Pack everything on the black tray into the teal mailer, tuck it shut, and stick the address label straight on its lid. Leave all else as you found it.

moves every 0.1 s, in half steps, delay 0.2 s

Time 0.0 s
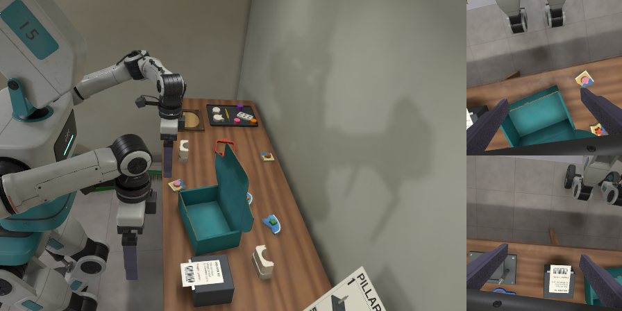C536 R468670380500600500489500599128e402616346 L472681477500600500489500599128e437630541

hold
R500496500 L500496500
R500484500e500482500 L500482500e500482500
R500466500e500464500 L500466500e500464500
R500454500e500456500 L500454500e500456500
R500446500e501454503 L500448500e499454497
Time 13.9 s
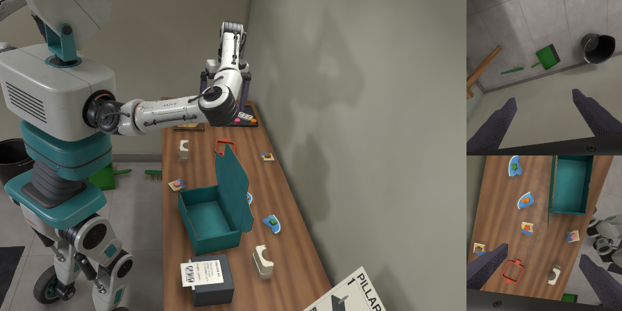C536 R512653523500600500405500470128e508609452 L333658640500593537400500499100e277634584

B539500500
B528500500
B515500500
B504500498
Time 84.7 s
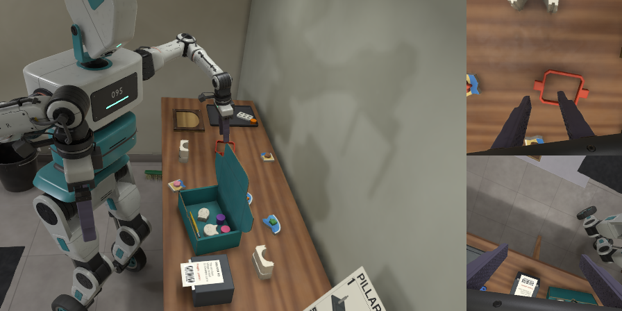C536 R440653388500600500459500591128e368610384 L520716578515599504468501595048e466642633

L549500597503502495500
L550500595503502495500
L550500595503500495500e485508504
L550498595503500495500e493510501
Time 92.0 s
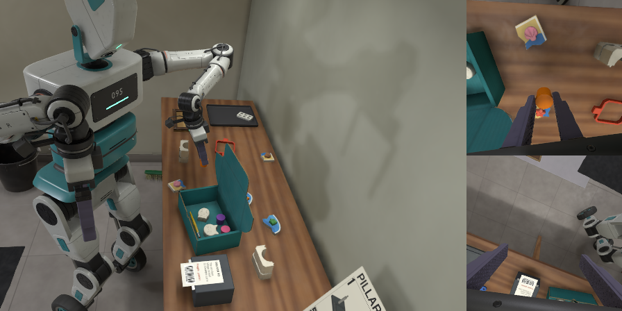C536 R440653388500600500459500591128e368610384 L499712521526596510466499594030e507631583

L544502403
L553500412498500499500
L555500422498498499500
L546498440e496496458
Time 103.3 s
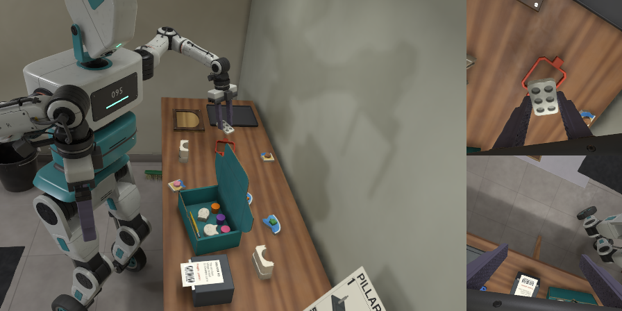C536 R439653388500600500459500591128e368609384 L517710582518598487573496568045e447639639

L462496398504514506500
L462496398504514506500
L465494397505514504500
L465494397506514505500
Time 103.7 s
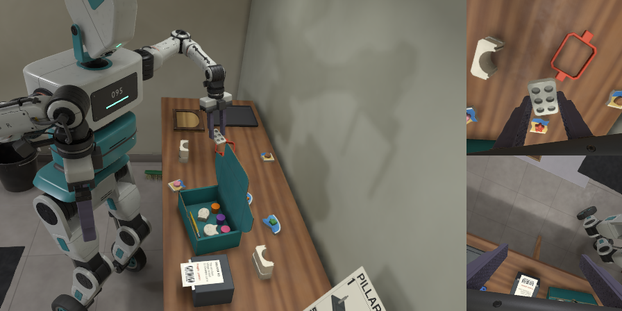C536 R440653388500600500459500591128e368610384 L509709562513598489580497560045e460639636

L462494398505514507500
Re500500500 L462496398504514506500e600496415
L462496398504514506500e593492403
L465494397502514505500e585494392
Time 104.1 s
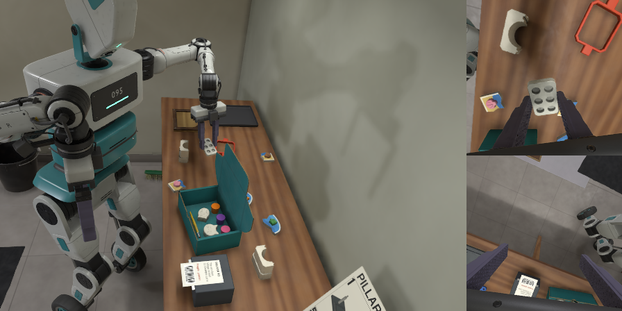C536 R440653388500600500459500591128e368609384 L501708540508599492586497551045e483640622

L468496396502514505500e574498387
L476498393499512502500e559498386
L484502390496512500500
L498506388488510497500
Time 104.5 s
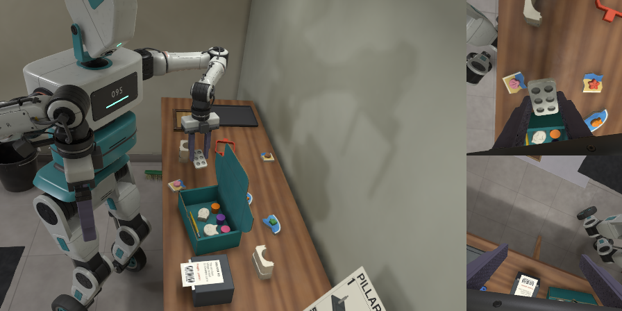C536 R440653388500600500459500591128e368609384 L493707515504600494591499541045e505639592

L512512386482506496500
L528516389477504493500
L538520392474502490500
L543520396473500487500e505520467
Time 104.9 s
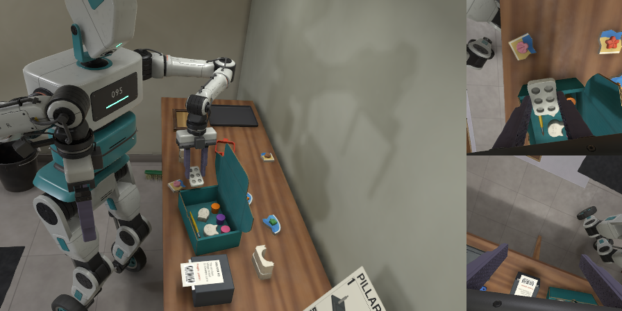C536 R439653388500600500459500591128e368609384 L494709493505599486593500537045e509641577

L544518403472500489500e501520470
L536514424476500491500
L527510449484500492500
L515504474491500496500
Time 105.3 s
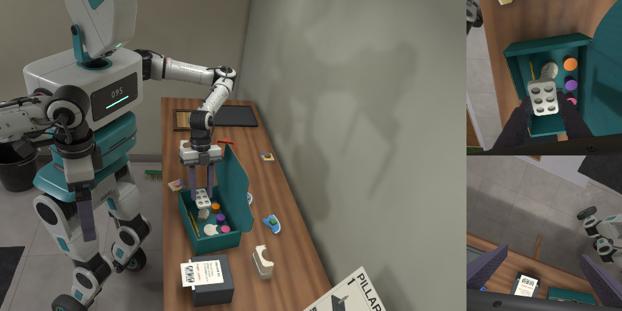C536 R440653388500600500459500591128e368609384 L503713470512593466593501536045e510647566

L506502492496500498500
hold
hold
hold
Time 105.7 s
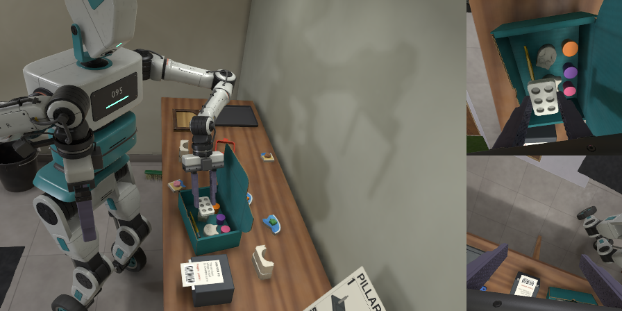C536 R440653388500600500459500591128e368609384 L505714466514592462593500536045e510648565

hold
L500514500
L500532500
L500550500
L500560500
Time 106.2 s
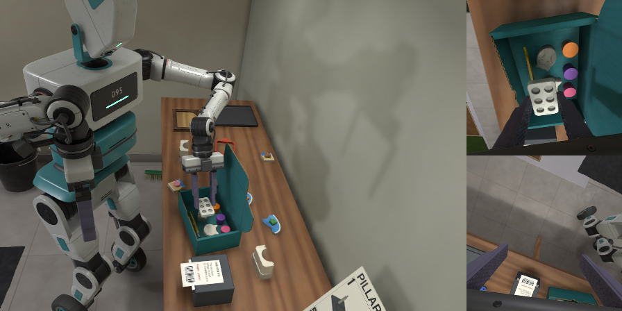C536 R439653388500600500459500591128e368609384 L505716466514592462593500536045e510649565

L498554499
L500542500
L500532500
L500524500500498500512
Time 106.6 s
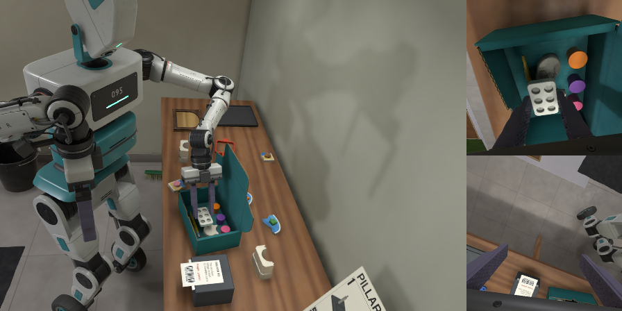C536 R440653388500600500459500591128e368609384 L505729466514592462593500536045e509656564

L499514502e501500498
hold
hold
hold
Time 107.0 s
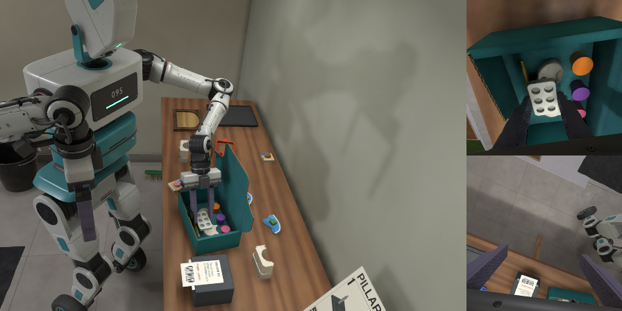C536 R439653388500600500459500591128e368610384 L505732466515591462593500537045e508657564

hold
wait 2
L500480500
L500456500
L500430500500502500500
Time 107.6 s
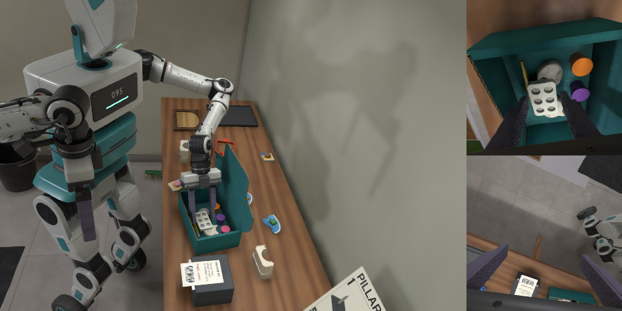C536 R440653388500600500459500591128e368610384 L505732466515592463593500537057e509657564

L496416503500504500500
L485408513498510499500
L475408526498518499500e502450532
L467410533497524501500
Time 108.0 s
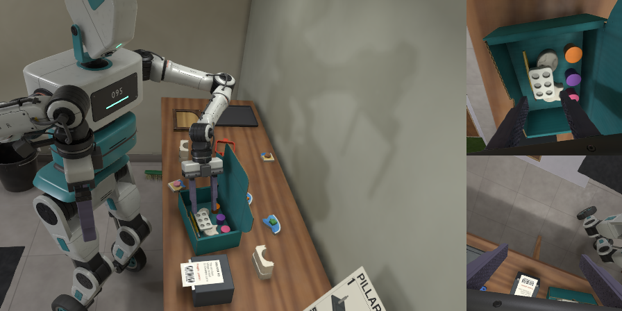C536 R440653388500600500459500591128e368610384 L504718467514591462593500536057e510651566

L464410534499526502500
L465412536499526502500
L466412535497526501500
L467416533497526501500
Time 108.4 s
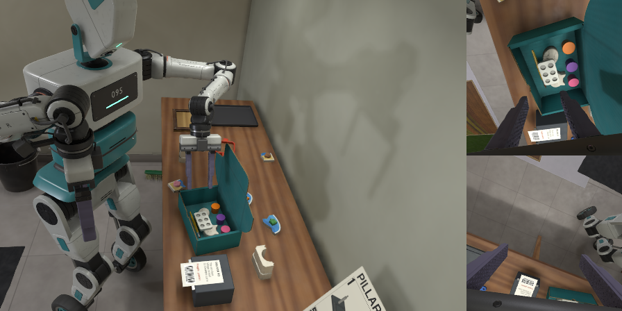C536 R440653388500600500459500591128e368609384 L497696474507591458598501518057e509639576

L469424532500524500500
L475442524500518500500e492468521
L484460515499512502500e494478513
L492480507
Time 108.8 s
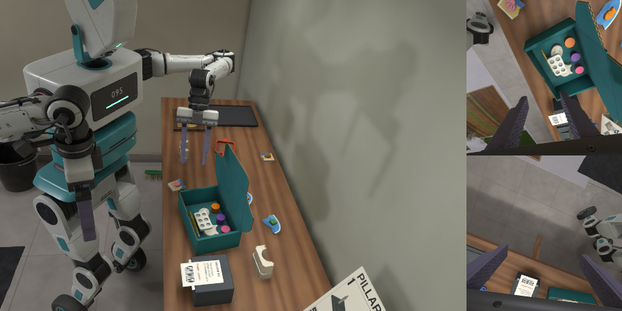C536 R440653388500600500459500591128e368609384 L491680481500590457600500501057e508634582

hold
hold
hold
B500500503
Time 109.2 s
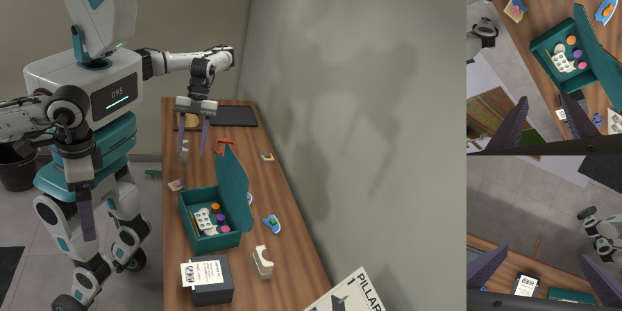C536 R440653388500600500459500591128e368610384 L488675483497590456600501496057e507631584

L500500500 B500500509
B500500515
B500500521
R502500501 B500500527
B500500532
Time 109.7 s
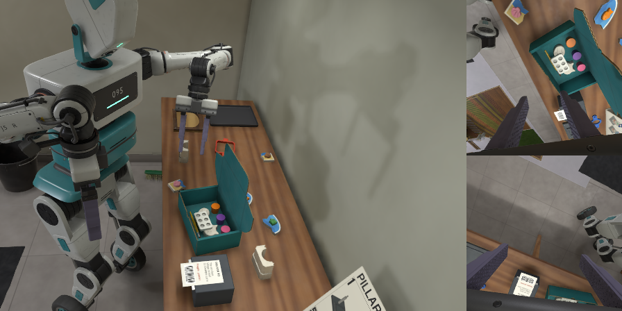C536 R443653389500600500457500590128e371610383 L489675485498590456600501499057e506631586

L501500503 B500500538
B500500543
B500500549
B500500554
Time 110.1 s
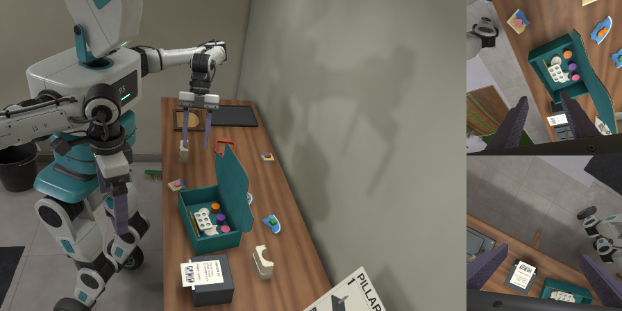C536 R455653394500600500449500586128e384609382 L491675494503590456600501508057e498631597

R502500501 B500500558
B500500562
B500500566
B500500570
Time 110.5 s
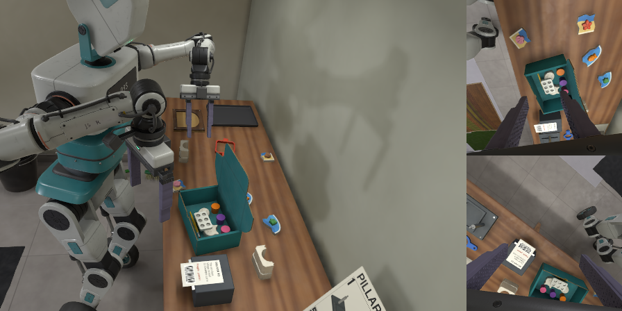C536 R473653405500600500436500576128e406609382 L493675510510590457597501524057e483631612

B500500574
B500500577
B500500579
B500500580
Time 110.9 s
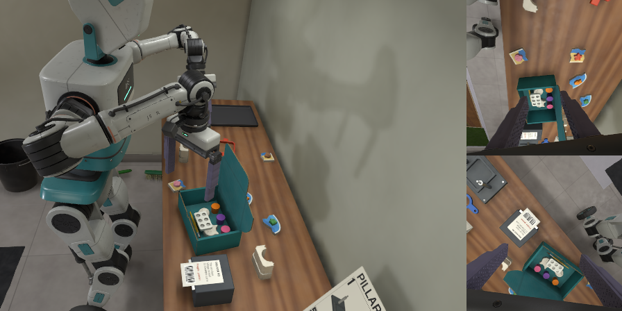C536 R497653427500600500419500559128e441609390 L492675534520590461588501547057e454631633

B500500582
L499500502 B500500584
B500500585
R499500502 B500500585
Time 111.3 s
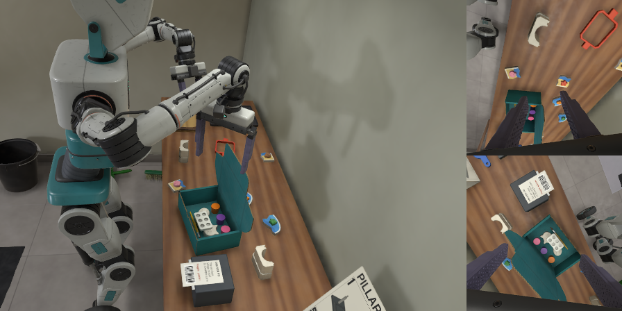C536 R514653451500600500408500540128e464609401 L485675554528590466576501565057e431631641

B500500585
B500500584
B500500583
B500500582
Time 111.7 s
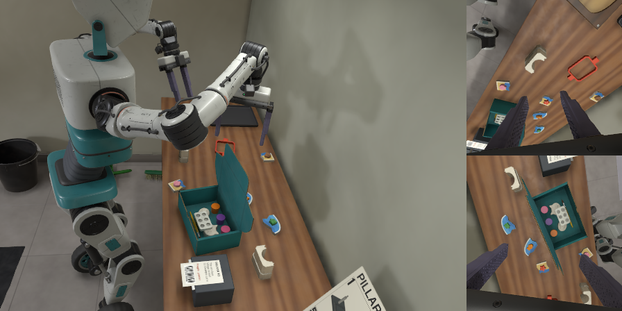C536 R526653484500600500401500515128e491609422 L472675576535590474557501582057e397631646

B500500580
B500500578
B500500575
B500500572
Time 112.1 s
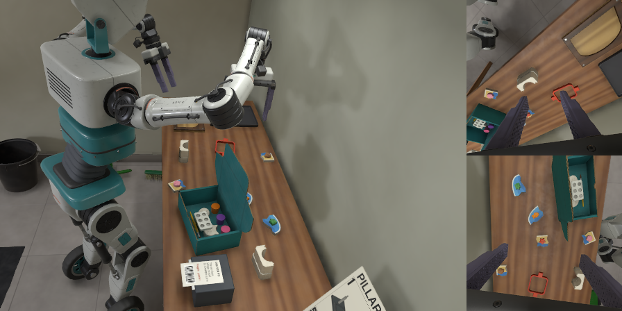C536 R529653522500600500401500487128e514609456 L452675595541590485532501595057e356631641

B500500569
L501500498 B500500565
R501500498 B500500560
B500500556
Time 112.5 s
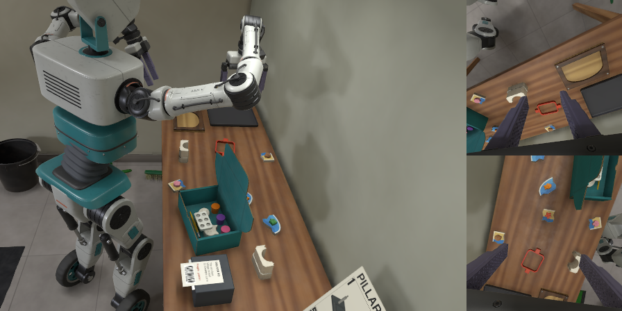C536 R524653551500600500406500466128e524609482 L433675606544590494511501599057e331631630

B500500552
B500500547
B500500541
L502500501 B500500535
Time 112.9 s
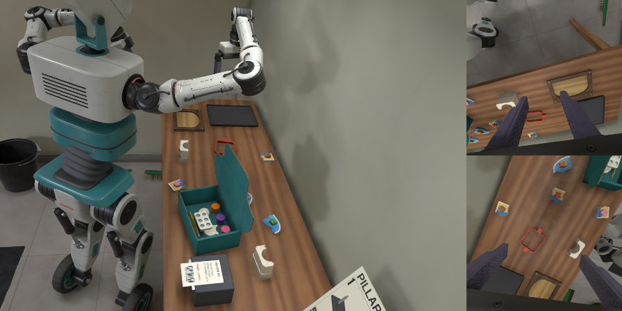C536 R518653569500600500412500452128e527609499 L419675610544590501496501600057e317631621

R501500498 B500500530
B500500524
B500500518
R501500498 L503500499 B500500512
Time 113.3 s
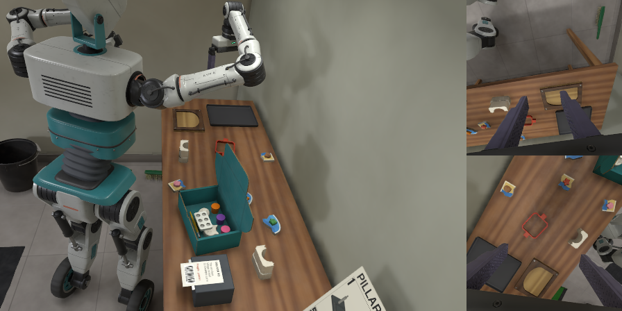C536 R510653584500600500419500442128e528609516 L407675612544590506484501599057e304631610

B500500506
B497500502
B489500500
B478500500
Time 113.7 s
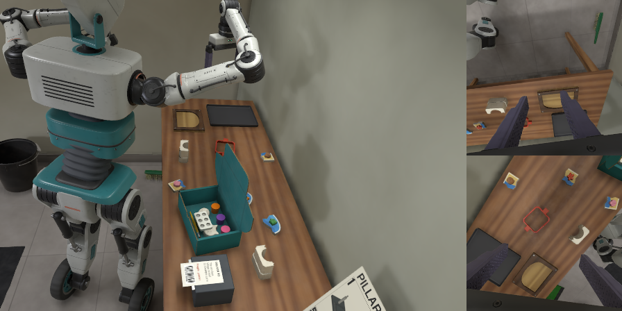C536 R508653587500600500421500439128e528610518 L405675612543590507481501598057e302631608

R500498496 B467500500
B458500500
B450500500
B443500500
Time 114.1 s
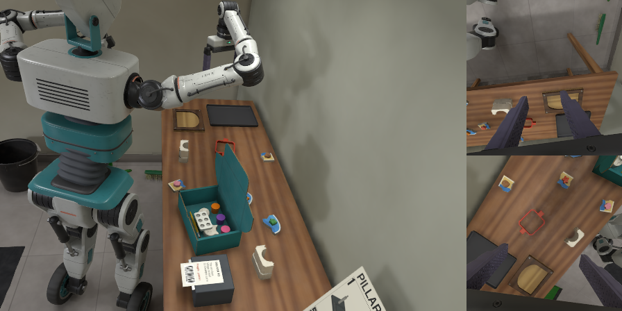C536 R506653576500600500421500439128e525610505 L402675602543590507481501598057e299631595

B438500500
B435500500
B434500500
B435500500
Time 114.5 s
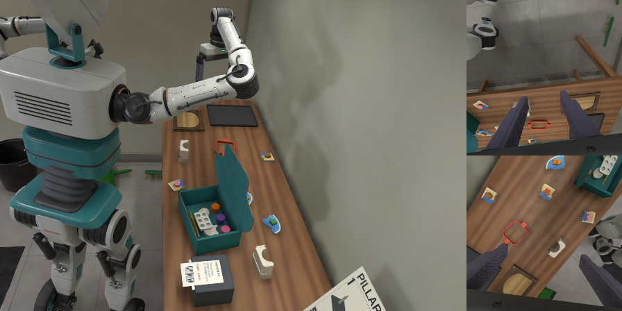C536 R500653551500600500421500439128e519610479 L396675577543590507481501598057e293631569

B437500500
B441500500
B447500500
B454500500
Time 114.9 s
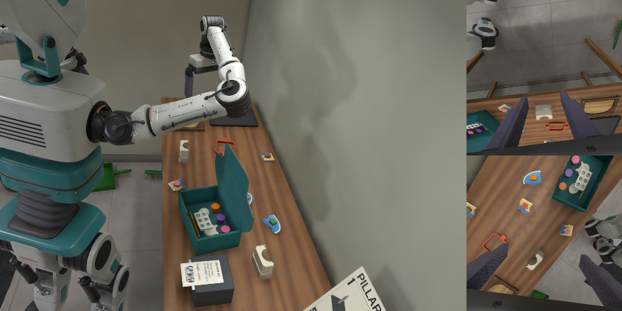C536 R494653524500600500421500439128e513610452 L390675549543590507481501598057e287631542

B462500500
B472500500
B483500500
B493500499
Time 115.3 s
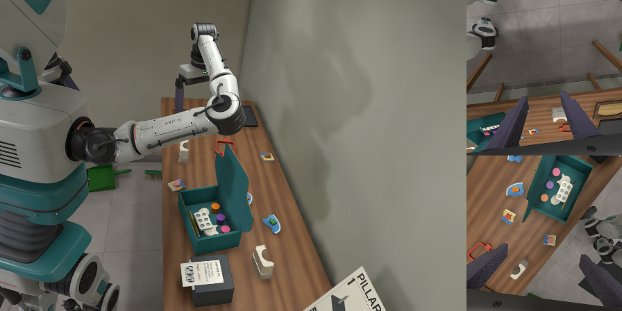C536 R490653506500600500421500439128e510610438 L386674532543590508481501598057e284631528

B499500495
B501500486
L500500500 B501500475
L501500498 B500500465
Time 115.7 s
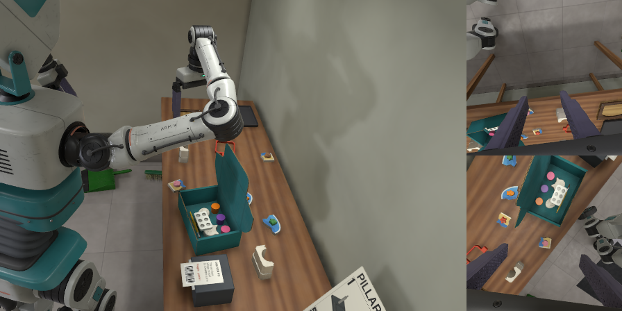C536 R489653502500600500420500440128e509610433 L386675528543590507481501598057e283631524

R501500498 B499500456
R501500498 B499500448
B500500440
R501500498 B500500434
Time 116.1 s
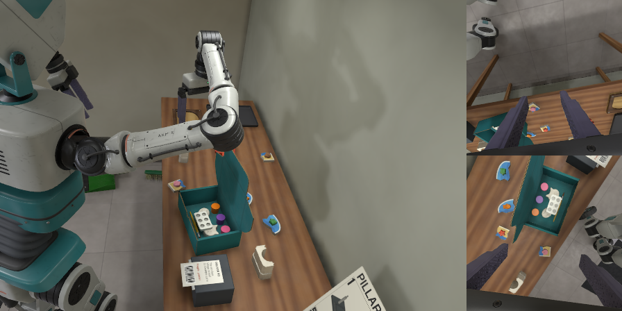C536 R497653488500600500414500450128e508610414 L398675526544590502493501600057e298631536

L502500501 B500500429
B500500425
L501500498 B500500421
B500500420
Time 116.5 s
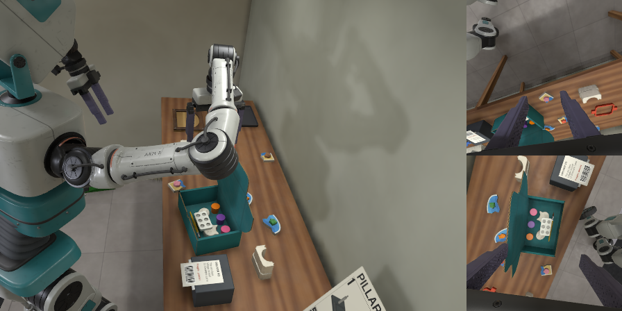C536 R506653465500600500406500466128e504610394 L414675521543590494511501599057e315631547

R501500498 B500500421
B500500422
B500500424
B500500429
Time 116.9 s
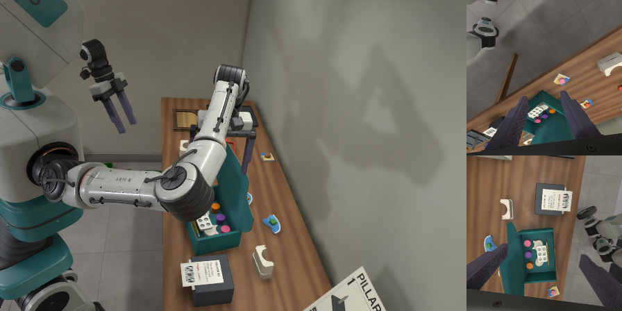C536 R510653429500600500400500492128e487610357 L437675507540590483537501593057e353631560

B500500434
R499500502 B500500441
B500500448
B500500456
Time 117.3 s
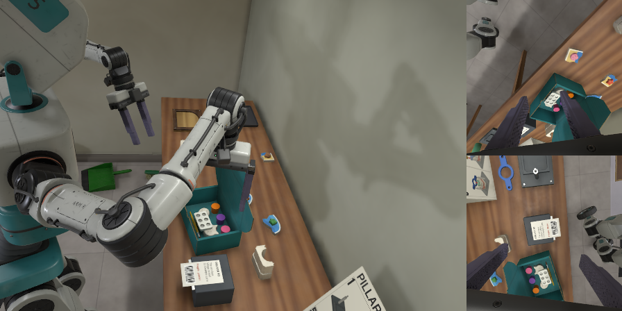C536 R508653403500600500401500511128e474610340 L451675494536590475554501584057e374631562

L499500502 B500500465
R501500503 B500500476
B500500486
L499500502
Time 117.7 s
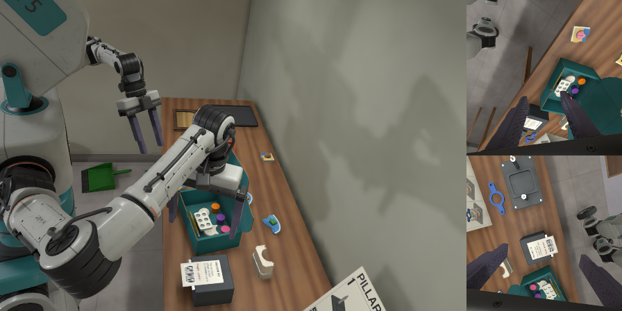C536 R502653384500600500403500526128e459610326 L459675482532590470566501575057e394631560

hold
hold
hold
hold
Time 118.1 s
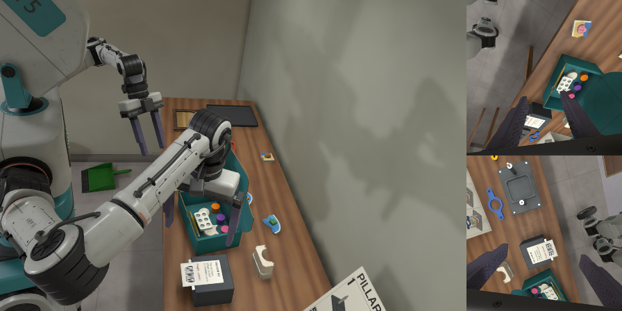C536 R502653383500600500404500527128e459610326 L460675481532590470567501574057e395631560

R508498521503496499460 L516504512500504500460
R518496546505492498460 L535510524500510500500
R528492571508490497460 L553516537498514499500
R534490587510488498500 L566520547498518499500
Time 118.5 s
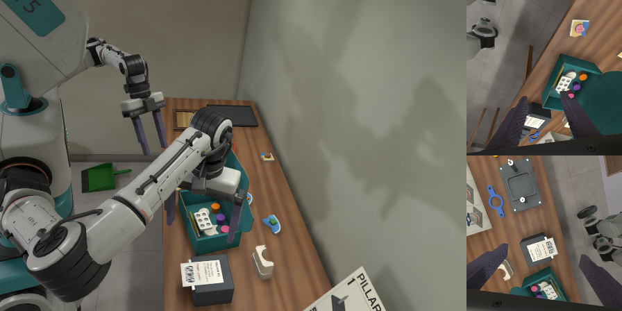C536 R503653387501600502403500524128e460608328 L464676484531590469570501572057e395632560

R538490598512484497460 L574522553499520497500
R539490603513484495460e529472565 L580522556500520496500
R539488603513484495460e527474568 L581522554499520497500
R538488602513484495460e529482569 L581522554501522498500
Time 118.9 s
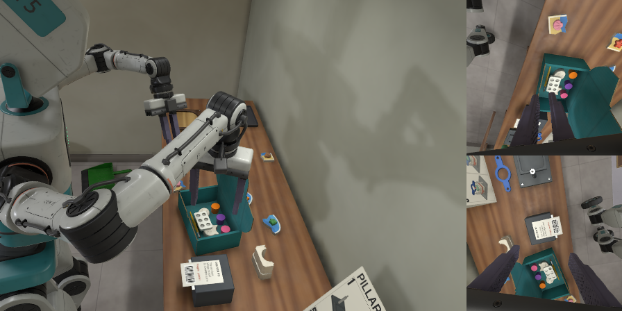C536 R512651408502599510401500514082e468601342 L479680494526589463579502561017e400638558

R539490603513484495460e528490571 L582522557502522496500
R539490603513484495460e526496575 L581522554500520496500
R539488603513484495479e525500578 L577520552499520497500
R539486603513484495500e522504584 L570518549501518498500
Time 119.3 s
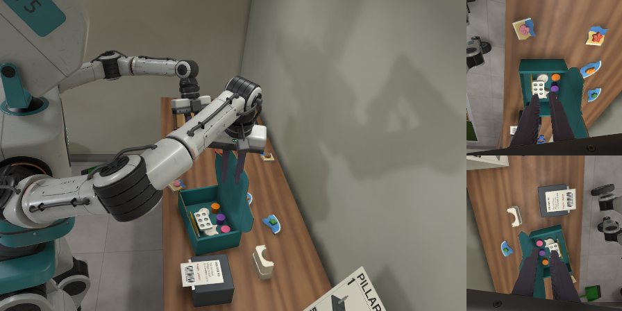C536 R520648430503598519400502502000e474599359 L497685506521589458588501547017e411640551

R538488602515484496500e519508586 L555514537502514496500
R536492601515484496500 L537510524502508496500
R531500603514484493500 L520502514
R523514604514482493500
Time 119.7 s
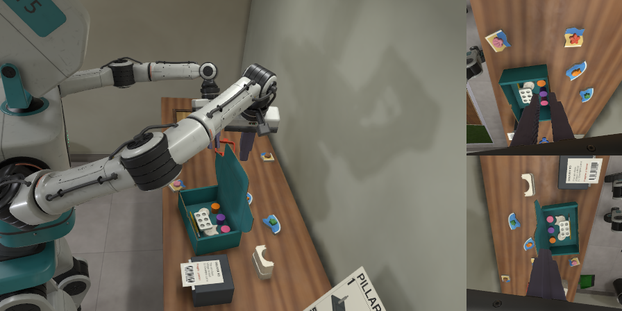C536 R528646450502596528401505491000e478599373 L508689514517588456593501537017e421640541

R510534600514482493500
R498552592513484495500e507530545
R487564583513484495500
R480570575513484495500 L501500498500502500500
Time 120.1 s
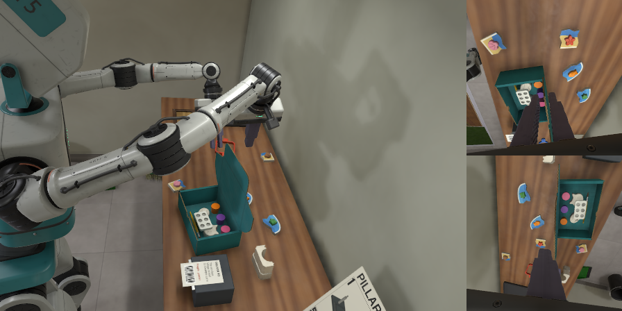C536 R531651472501593538403510478000e481606392 L510689515517588456593500537017e424639538

R480570570513484495500
R480564566512486497500
R484550552510490498500 L499500502
R488534534507492499500
